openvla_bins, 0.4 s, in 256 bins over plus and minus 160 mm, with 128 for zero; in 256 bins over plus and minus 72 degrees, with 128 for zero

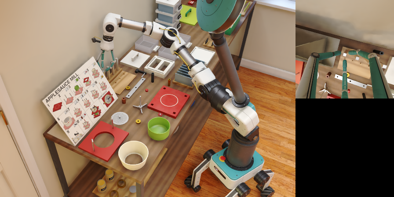R -270 -184 1935, -21 76 61, 67 -34 66, 30, tips 0 -21 199, 19 11 199, -19 11 200. Base. Camera 2119, 0 -73 -69

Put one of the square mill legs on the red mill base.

128 139 137 128 129 130 44 128 128 128 128 128 128 128 128 128 128 128 128
